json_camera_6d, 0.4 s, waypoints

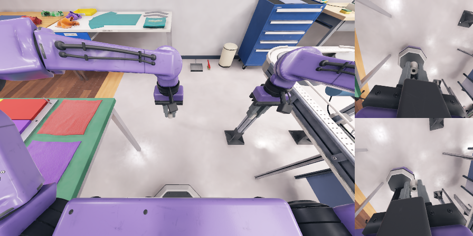R 311 -18 481, 0 58 81, 100 1 0, 21. L -29 -20 481, -1 59 81, 100 1 0, 19. Base. Head 0 54. Camera 562, 0 -58 -81
{"right": {"position": [0.311, -0.018, 0.481], "rotation": [0.005, -0.812, 0.584, 1.000, 0.006, 0.000], "gripper": 0.021}, "left": {"position": [-0.029, -0.020, 0.481], "rotation": [0.008, -0.808, 0.589, 1.000, 0.009, 0.000], "gripper": 0.019}, "base": [0.000, 0.000, 0.000], "head": [0.001, 0.948]}

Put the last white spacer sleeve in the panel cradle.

{"right": {"position": [0.309, -0.018, 0.480], "rotation": [0.005, -0.814, 0.581, 1.000, 0.005, -0.002], "gripper": 0.000}, "left": {"position": [-0.031, -0.019, 0.480], "rotation": [0.007, -0.811, 0.585, 1.000, 0.008, -0.002], "gripper": 0.000}, "base": [0.024, 0.001, 0.106], "head": [0.002, 0.948]}
